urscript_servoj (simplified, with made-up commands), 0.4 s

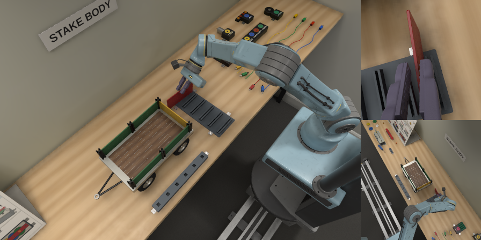R joints -48 45 -51 96 60 90 34, 589 286 931, 7 71 -70, 99 -11 0, 12. Torso joints 425. Base. Camera 148 745 1740, 36 -37 -86, -74 -67 -2
servoj([-0.8363, 0.7861, -0.8850, 1.6671, 1.0431, 1.5683, 0.6020])
rq_move(213)
set_torso([0.425])
set_base([0.000, 0.000, 0.0000])

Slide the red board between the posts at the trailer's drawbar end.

servoj([-0.8367, 0.7965, -0.8734, 1.6914, 1.0677, 1.5523, 0.5765])
rq_move(255)
